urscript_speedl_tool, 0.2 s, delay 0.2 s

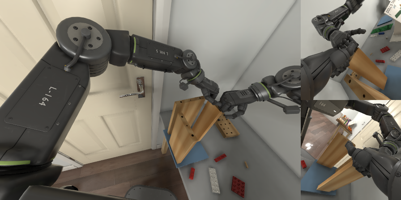R 278 348 252, -21 98 1, -98 -21 3, 0, tips 62 72 57, 17 35 53, 5 34 54, -8 31 49, -17 32 45. L 238 342 307, 20 98 -6, -94 21 28, 0, tips 61 -72 58, 17 -35 53, 5 -34 54, -8 -31 49, -18 -31 46. Base. Camera 1400, 0 73 68, 100 0 0

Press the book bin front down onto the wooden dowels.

speedl(in_tool([0.000, -0.002, 0.019, -0.02, 0.02, 0.00]), a=5) # right
rq_move(255) # right
set_thumb([0.000, 0.000, 0.000]) # right
set_index([0.000, 0.000, 0.000]) # right
set_middle([0.000, -0.003, 0.005]) # right
set_ring([0.000, 0.000, 0.000]) # right
set_little([0.000, 0.000, 0.000]) # right
speedl(in_tool([0.000, 0.008, 0.031, -0.01, 0.00, 0.00]), a=5) # left
rq_move(255) # left
set_thumb([0.000, 0.000, 0.000]) # left
set_index([0.000, 0.000, 0.000]) # left
set_middle([0.000, 0.000, 0.000]) # left
set_ring([0.000, 0.000, 0.000]) # left
set_little([0.000, 0.000, 0.000]) # left
set_base([0.000, 0.000, 0.00])
